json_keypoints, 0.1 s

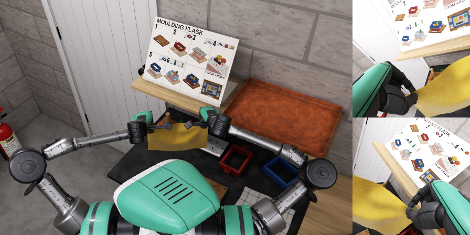R 459 -118 1247, 26 16 -95, 96 9 27, 0, tips 16 50 121, 15 64 125, 6 45 63, -10 43 56, -22 42 51. L 443 74 1250, 28 -11 -95, -96 -9 -27, 0, tips 16 -44 122, 16 -58 124, 7 -45 62, -10 -43 56, -22 -42 51. Base. Camera -440 -72 2186, 71 4 -70, 1 -100 -4
{"right": {"points": [428.3, -137.1, 1361.0, 449.3, -119.1, 1243.8, 468.5, -117.4, 1249.2], "thumb": [16.1, 49.8, 121.0], "index": [15.5, 63.6, 124.5], "middle": [6.1, 44.6, 62.9], "ring": [-10.4, 42.8, 55.9], "little": [-22.0, 41.7, 50.7]}, "left": {"points": [408.9, 87.2, 1363.9, 433.3, 73.5, 1246.8, 452.4, 75.3, 1252.3], "thumb": [15.6, -43.9, 122.1], "index": [15.9, -58.3, 124.2], "middle": [6.7, -45.1, 62.4], "ring": [-9.9, -43.3, 55.8], "little": [-21.7, -41.7, 51.1]}, "base": [0.0, 0.0, 0.000]}

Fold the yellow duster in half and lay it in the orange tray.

{"right": {"points": [428.6, -137.2, 1360.9, 449.6, -119.2, 1243.7, 468.7, -117.5, 1249.2], "thumb": [16.9, 56.4, 117.9], "index": [17.3, 50.6, 120.1], "middle": [6.1, 44.1, 63.4], "ring": [-10.6, 43.1, 55.7], "little": [-21.4, 40.9, 51.4]}, "left": {"points": [409.2, 87.0, 1363.9, 433.5, 73.4, 1246.7, 452.7, 75.1, 1252.2], "thumb": [16.7, -53.5, 118.0], "index": [18.0, -45.9, 119.5], "middle": [6.6, -44.3, 63.1], "ring": [-10.3, -42.9, 55.7], "little": [-21.1, -40.9, 51.7]}, "base": [3.6, 1.4, -0.030]}
